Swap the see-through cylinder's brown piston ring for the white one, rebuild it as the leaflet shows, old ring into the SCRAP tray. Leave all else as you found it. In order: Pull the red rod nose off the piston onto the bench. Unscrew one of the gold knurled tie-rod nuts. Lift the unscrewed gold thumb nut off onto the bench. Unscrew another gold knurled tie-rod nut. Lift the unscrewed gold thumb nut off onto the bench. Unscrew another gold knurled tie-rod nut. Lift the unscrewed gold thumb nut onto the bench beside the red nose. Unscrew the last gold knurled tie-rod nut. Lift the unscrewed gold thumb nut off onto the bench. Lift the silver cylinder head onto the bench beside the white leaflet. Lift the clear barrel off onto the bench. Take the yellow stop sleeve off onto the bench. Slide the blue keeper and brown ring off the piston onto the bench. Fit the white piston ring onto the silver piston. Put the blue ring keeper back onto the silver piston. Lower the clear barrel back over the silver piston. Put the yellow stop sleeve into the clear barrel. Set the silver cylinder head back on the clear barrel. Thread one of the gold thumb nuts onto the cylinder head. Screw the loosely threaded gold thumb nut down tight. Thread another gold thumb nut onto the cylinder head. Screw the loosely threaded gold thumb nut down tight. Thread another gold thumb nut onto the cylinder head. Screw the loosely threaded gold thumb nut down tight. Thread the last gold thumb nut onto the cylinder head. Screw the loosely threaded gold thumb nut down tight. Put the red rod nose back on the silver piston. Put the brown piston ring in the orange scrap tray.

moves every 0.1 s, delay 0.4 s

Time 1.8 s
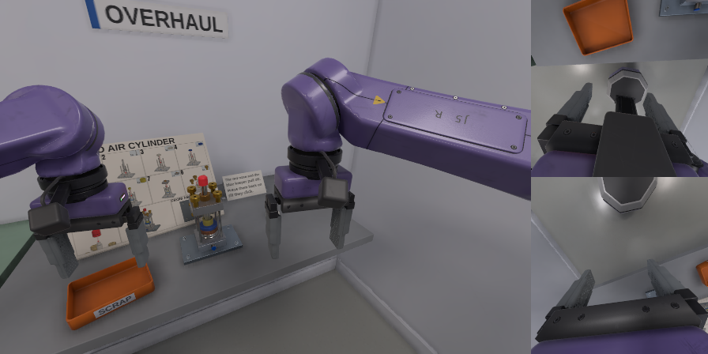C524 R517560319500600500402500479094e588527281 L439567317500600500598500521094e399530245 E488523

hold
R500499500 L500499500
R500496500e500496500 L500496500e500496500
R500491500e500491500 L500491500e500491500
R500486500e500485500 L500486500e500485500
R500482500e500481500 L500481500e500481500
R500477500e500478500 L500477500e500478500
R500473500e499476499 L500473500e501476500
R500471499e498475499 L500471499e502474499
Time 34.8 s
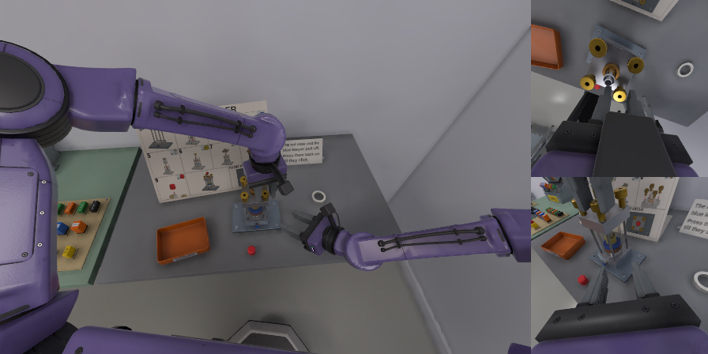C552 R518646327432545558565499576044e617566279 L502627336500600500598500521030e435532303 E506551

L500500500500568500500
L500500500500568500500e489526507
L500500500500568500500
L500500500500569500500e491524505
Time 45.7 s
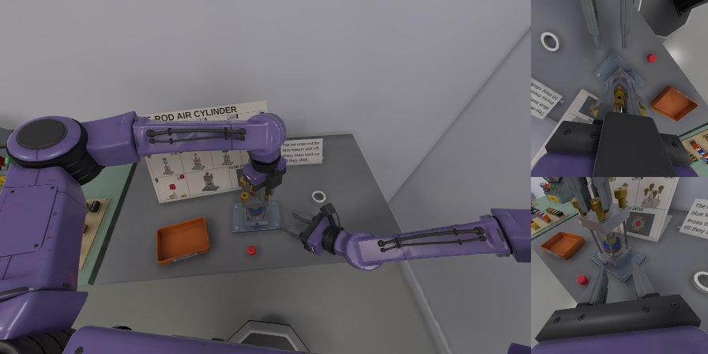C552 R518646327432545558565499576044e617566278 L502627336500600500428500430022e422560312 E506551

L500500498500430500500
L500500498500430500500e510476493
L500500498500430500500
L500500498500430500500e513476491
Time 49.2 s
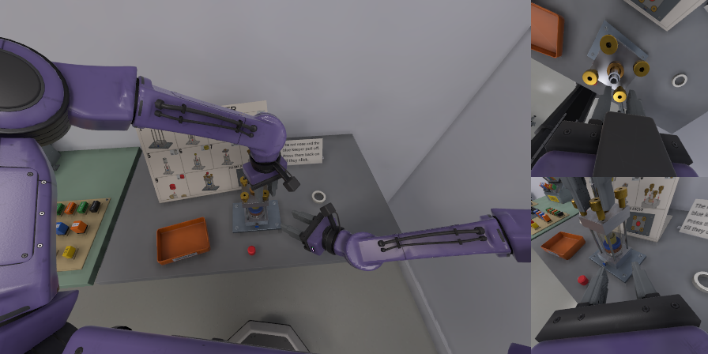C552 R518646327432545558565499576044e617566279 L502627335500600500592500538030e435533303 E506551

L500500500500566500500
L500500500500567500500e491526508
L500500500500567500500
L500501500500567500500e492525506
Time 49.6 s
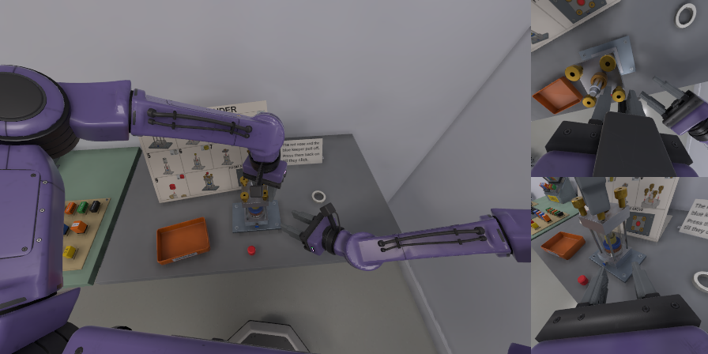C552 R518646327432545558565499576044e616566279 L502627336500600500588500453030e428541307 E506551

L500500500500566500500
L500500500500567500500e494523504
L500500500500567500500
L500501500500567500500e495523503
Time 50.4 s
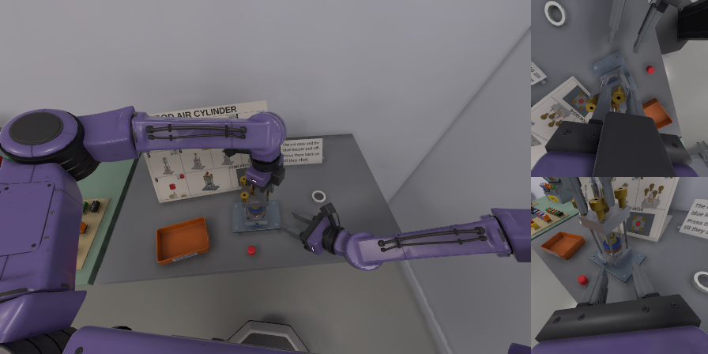C552 R518646327432545558565499576044e617566279 L502627336500600499438499422030e422559312 E506551

L500500500501567500500e499522501
L500500500501567500500
L500501500500567500500e501522500
L500500500500566500500
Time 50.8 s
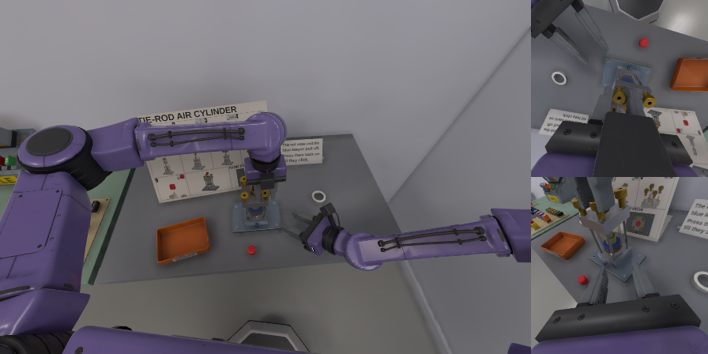C552 R518646327432545558565499576044e616566279 L502627336500600499400500498030e421567313 E506551

L500501500500566500500e502522499
L500500500500564500500
L500500499500559500500e502521498
L500500499500553500500e505522498
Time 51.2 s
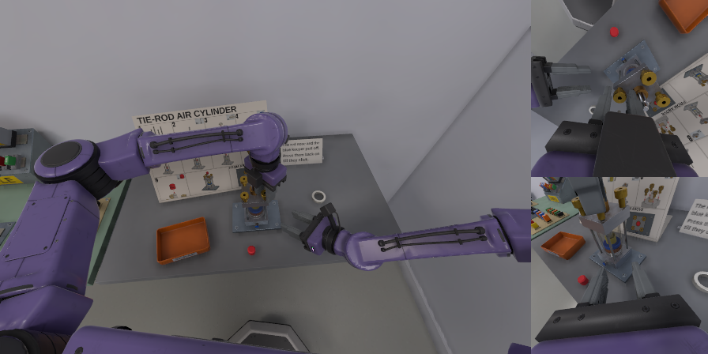C552 R518646327432545558565499576044e617566279 L502627336500600500434500575030e421574313 E506551

L500500499500539500500e504527496
L500501500500521500470
hold
L500500500
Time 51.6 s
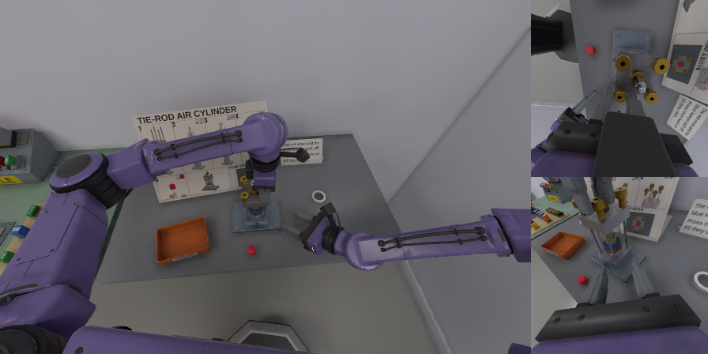C552 R518646327432545558565499576044e617566279 L501627336500600500512500599030e422582312 E506551

hold
hold
L500500499499485500500
L500500499499462500500e498488502
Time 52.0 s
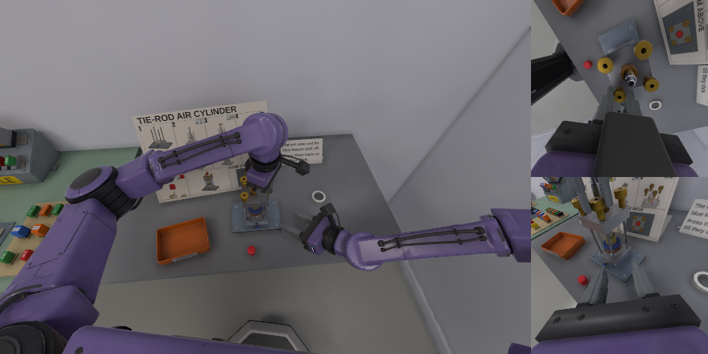C552 R518646327432545558565499576044e616566278 L502627336500600500546500589022e423589311 E506551

L500500499500443500500
L500500498500435500500e495481502
L500500498499433500500
L500500498499433500500e498480502
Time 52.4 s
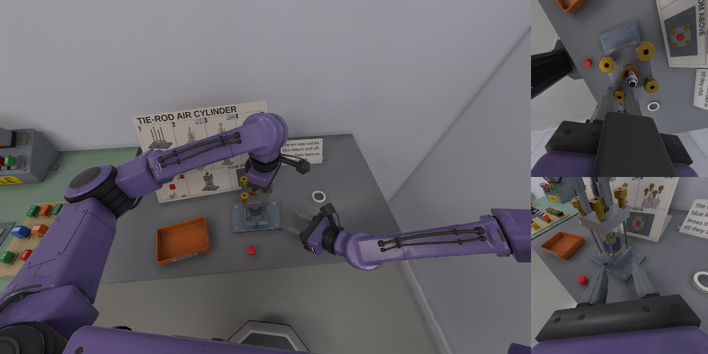C552 R518646327432545558565499576044e617566278 L502627336500600500536500593022e423588311 E506551

L500500498499433500500
L500500498499433500500e499480501
L500500498499433500500
L500500498499433500500e500480500
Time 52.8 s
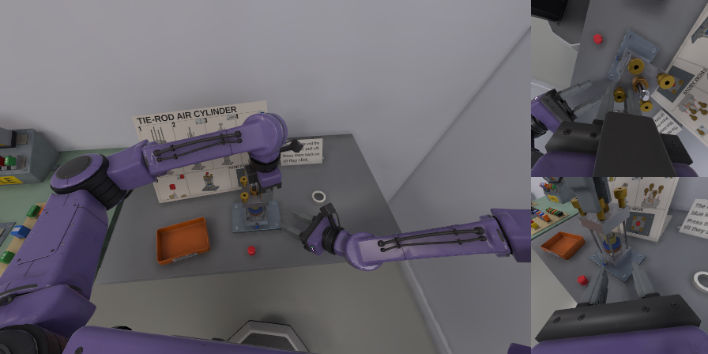C552 R518646327432545558565499576044e616566278 L502627336500600500456500590022e421582312 E506551

L500500498499433500500e501482500
L500500498499433500500
L500500498499433500500e502479499
L500500498499433500500
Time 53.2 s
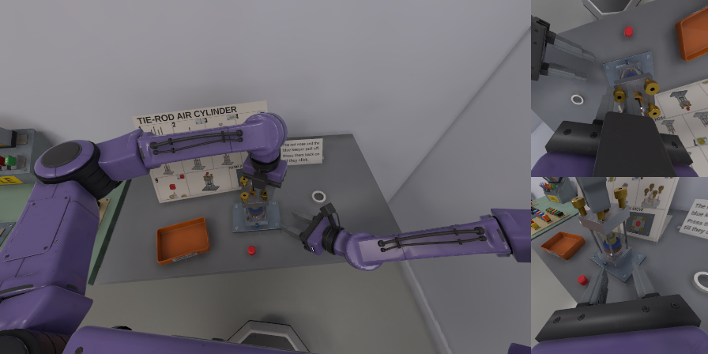C552 R518646327432545558565499576044e617566278 L502627336500600500403500525022e421574313 E506551

L501500498499434500500e502480498
L501500498500434500500
L501500498500433500500e503479497
L501500498500433500500
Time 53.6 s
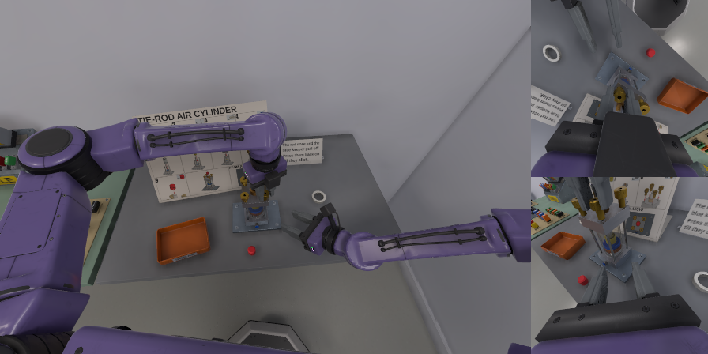C552 R518646327432545558565499576044e617566278 L501627336500600500418500443022e421566312 E506551

L501500498499433500500e505480496
L501500498500433500500
L501500498500433500500e507479495
L501500499500433500500
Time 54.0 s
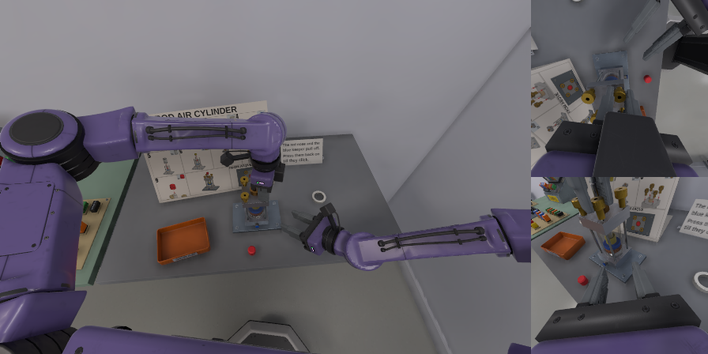C552 R518646327432545558565499576044e617566278 L502627336500600500489500401022e423558312 E506551

L501500499500434500500e509478494
L501500499500433500500
L501500499500433500500e511478492
L500500499500433500500
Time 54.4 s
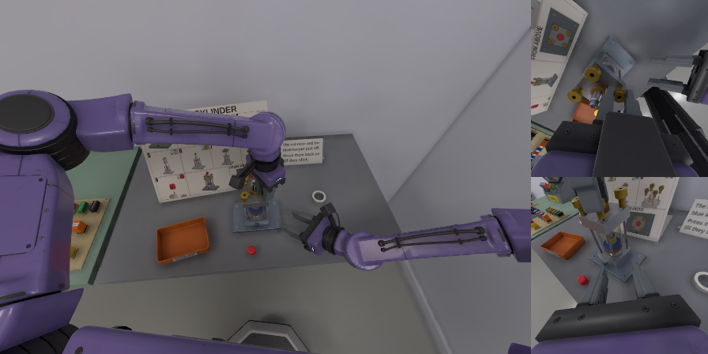C552 R518646327432545558565499576044e617566278 L502627336500600500568500427022e425550310 E506551

L500500499500433500500e514477490
L500500499500433500500
L500500499500434500500e518477488
L500500499500434500500
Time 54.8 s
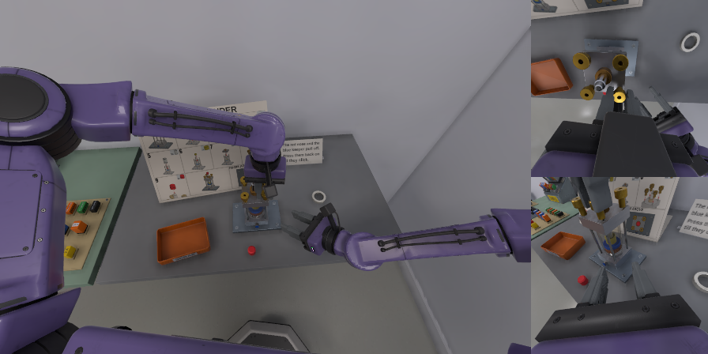C552 R518646327432545558565499576044e617566279 L502627336500600500600500504022e429541307 E506551

L500500498500434500500e531472479
L500500497500434501500e549465468
L500499499500448501500e548470468
L500496499500471500500e532481477
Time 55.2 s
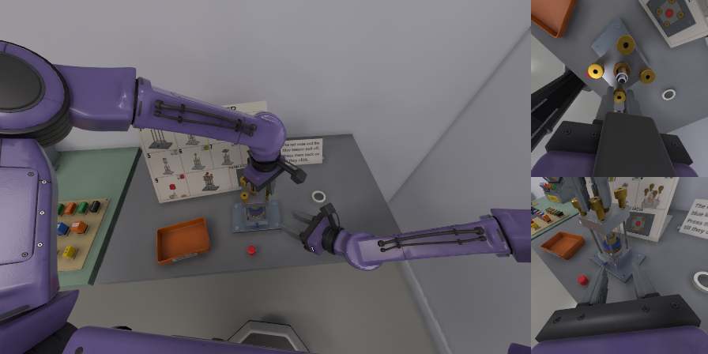C552 R518646327432545558565499576044e617566279 L502627336500600500562500578022e435533303 E506551

L500495499500490500500
hold
hold
hold
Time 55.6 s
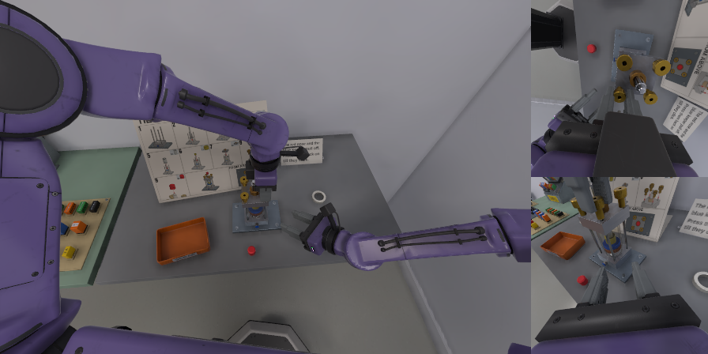C552 R518646327432545558565499576044e616566278 L501626336500600500493500600022e449521293 E506551

L500497499
L499486499e502492490
L497475498500504500500e504485481
L488479491500519500500e494484481
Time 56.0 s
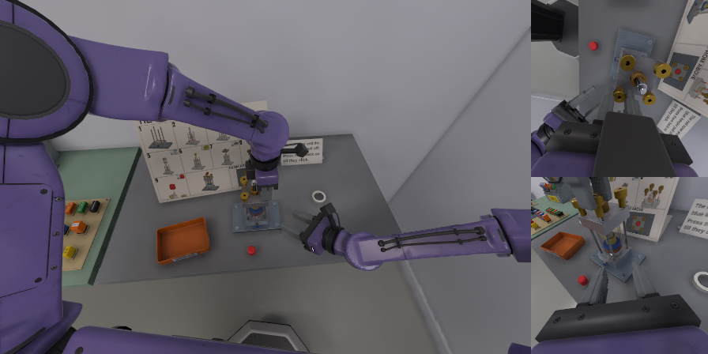C552 R518646327432545558565499576044e617566278 L502626336500600500489500599022e453519291 E506551

L479492482500537500500e476488490
L470505476500550500500e461495499
L467511475500556500500e454500504
L466515476499559500500e453505506
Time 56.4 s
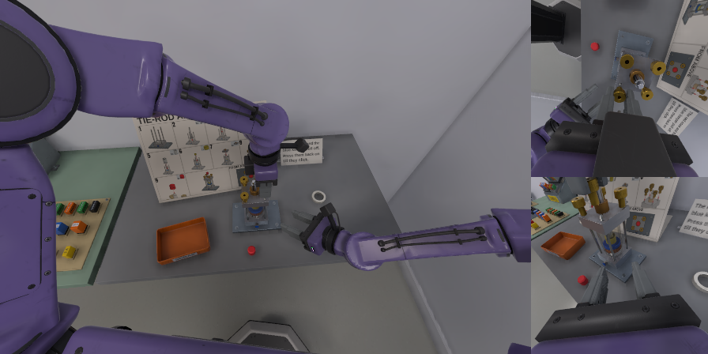C552 R518646327432545558565499576044e617566278 L501620335500600500492500600022e453517287 E506551

L468516479499559500500e454510508
L471518484500559500500e456516511
L474521490500559500500e459522514
L475524498500559501500e463528516
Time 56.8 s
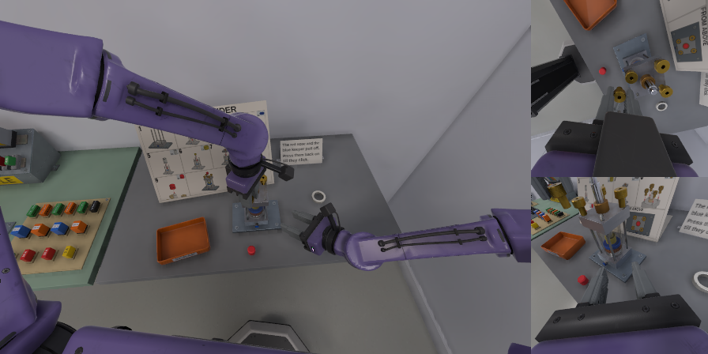C552 R518646327432545558565499576044e617566278 L490622327500600500554500584022e441514285 E506551

L477527505500559501500e466533518
L479530512500559500500e470537519
L481532517500559500500e474539519
L483533521501559500500e478541517
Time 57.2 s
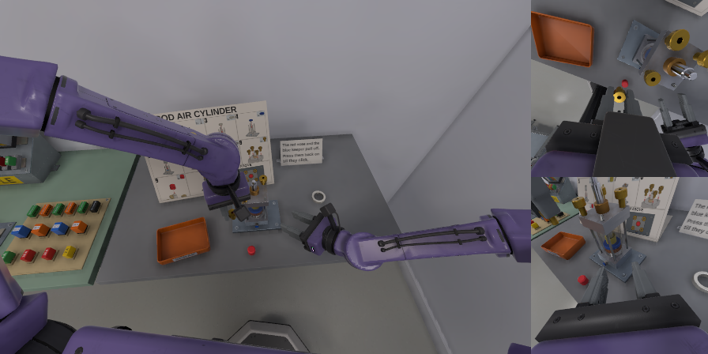C552 R518646327432545558565499576044e616566279 L479629321501600500598499522022e424519290 E506551

L483533524501559500500e482541515
L484534525501559500500e485540513
L484535524501556500500e488538511
L488536518501543500500e494533510
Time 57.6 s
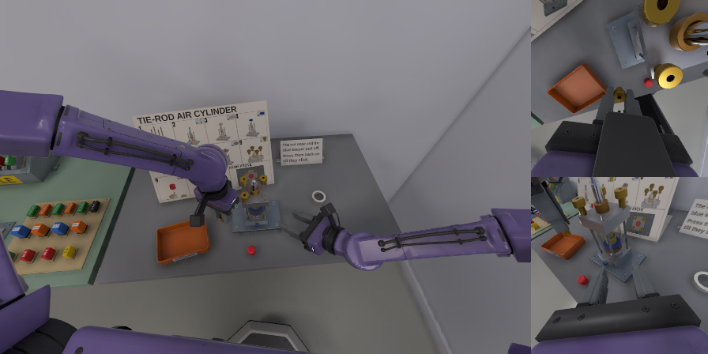C552 R518646327432545558565499576044e617566279 L471640326500600499585499447022e412533297 E506551

L492536511500528500500e501527510
L497529505500513500500e503520508
L500521502501505500500e504512506
L502510500
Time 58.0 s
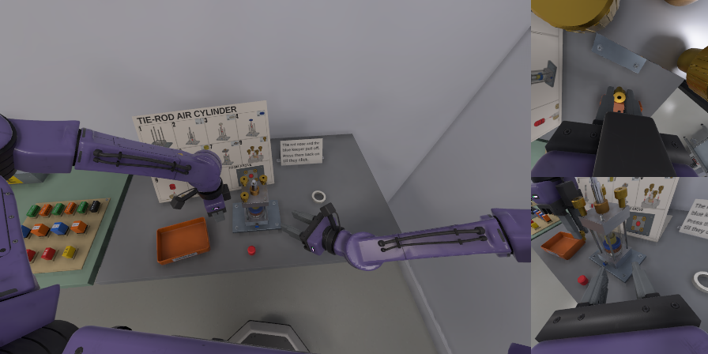C552 R518646327432545558565499576044e617566278 L465654335500600499526500403022e406548302 E506551

L501504500
hold
L500500500
hold
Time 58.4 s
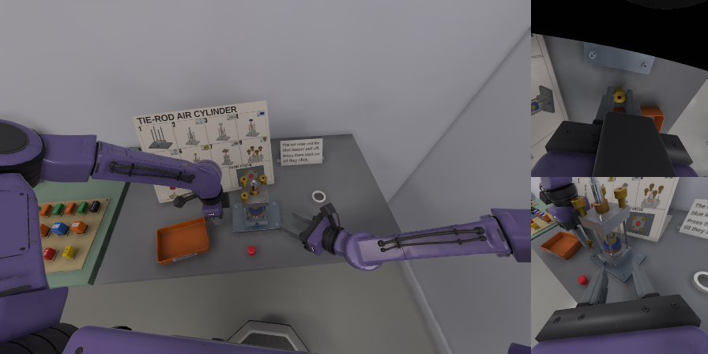C552 R518646327432545558565499576044e617566278 L464664337500600500509500400022e406557305 E506551

hold
L500500500500500500513
hold
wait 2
L500498500500501500500
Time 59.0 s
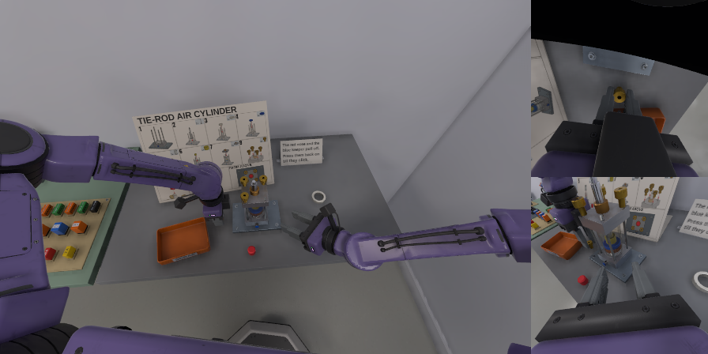C552 R518646327432545558565499576044e616566279 L464665337500600500509500400022e407557305 E506551

L500487500500505500500
L501475500500512500500
L502467500500528500500
L502466501500544500500e487495490
L502467501499554500500e485499490
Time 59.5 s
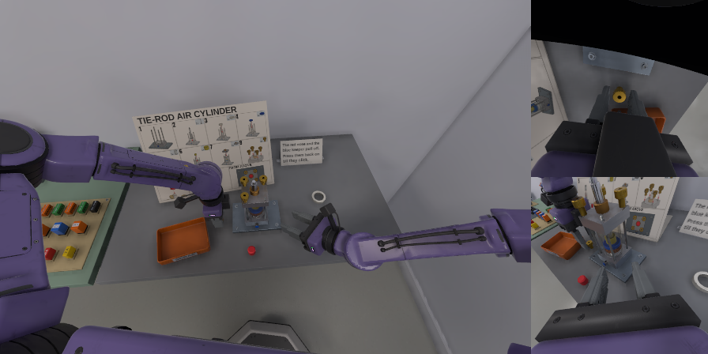C552 R518646327432545558565499576044e617566279 L464664337500600500508500400035e407557305 E506551

L503468502499557500495e488501492
L505469503500558500500e492499494
L507470504500558500500e496500497
L510471505500558500500e498501499
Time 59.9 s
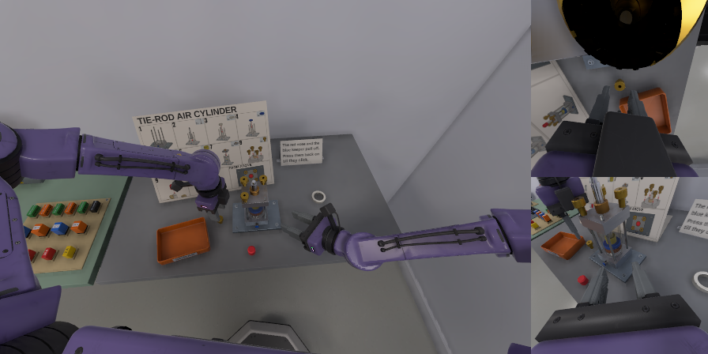C552 R518646327432545558565499576044e616566279 L465652337500600500467500406035e403553302 E506551

L512473506500558500500e502502502
L515475508500558500500e506502505
L517476509500558500500e511502508
L520478510500558500500e513504510
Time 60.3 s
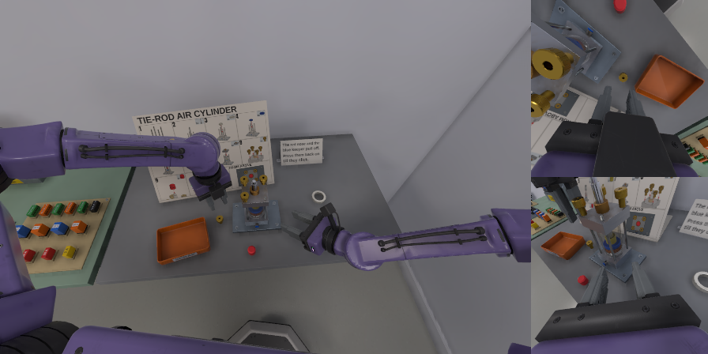C552 R518646327432545558565499576044e617566279 L467640338500600500411500454030e400553300 E506551

L522478511500558500500e513505510
L522479511500558500500e516505511
L522479511500557500500e517505511
L522479511500556500500e518506511
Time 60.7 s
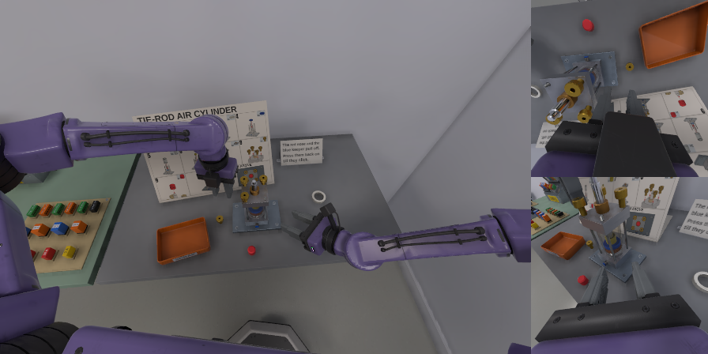C552 R518646327432545558565499576044e617566279 L472631341500600500404500528030e401554301 E506551

L521483511500553499500
L515497508500541499500
L510513505500527500500
L504522502500513500500
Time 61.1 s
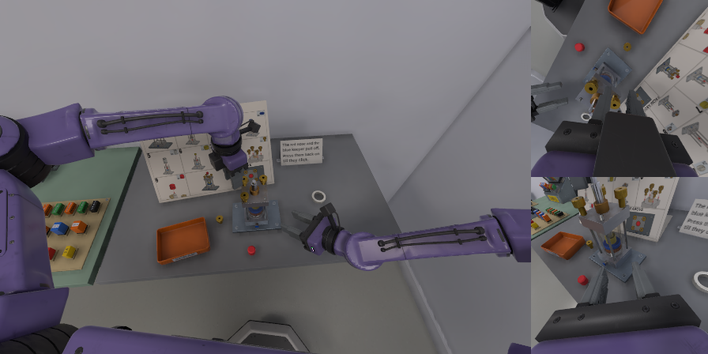C552 R518646327432545558565499576044e617566279 L481623346500600500449500586030e407555305 E506551

L501523501
L500515500
hold
hold
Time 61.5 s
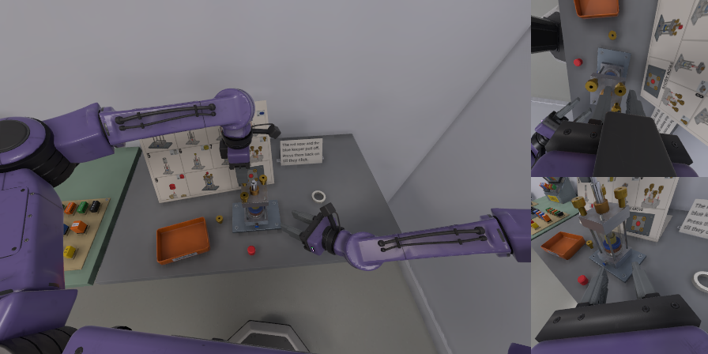C552 R518646327432545558565499576044e616566279 L486623348500600499496501600030e412559308 E506551

L500500499501500500470
hold
L500500499500500500500
hold
